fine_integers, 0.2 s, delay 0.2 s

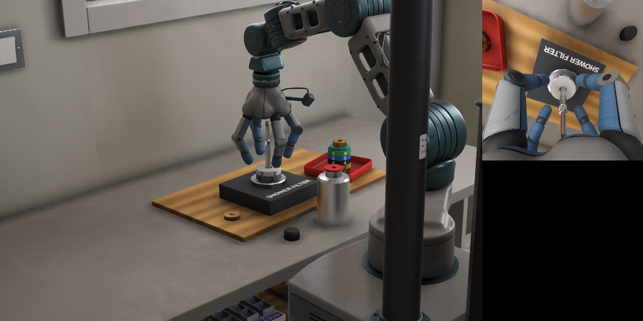R 595 -152 117, 0 0 -100, 30 95 0, 71, tips 0 -45 157, 45 0 157, 0 45 157, -45 0 157. Base. Camera -704 939 702, 74 -58 -33, -62 -78 -3
59498,-15221,11661,4823,31005,0,7139,0,-4502,15672,4539,0,15687,0,4536,15718,-4493,0,15721,0,0,0

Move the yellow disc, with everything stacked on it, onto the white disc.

59527,-15217,20101,4821,31009,-2,7258,0,-4556,15669,4528,0,15680,0,4522,15716,-4480,0,15727,0,0,0
